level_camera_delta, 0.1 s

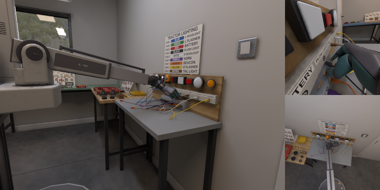R 283 197 1079, 71 69 16, 32 -11 -94, 11, tips 15 26 122, 15 69 123, 6 36 87, -9 32 79, -18 32 70. Base. Camera 1074, 0 17 99, 100 -2 0

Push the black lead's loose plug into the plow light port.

R505506502501501499495t500504500i501494499m500500500r500500499l500500501 B500500500
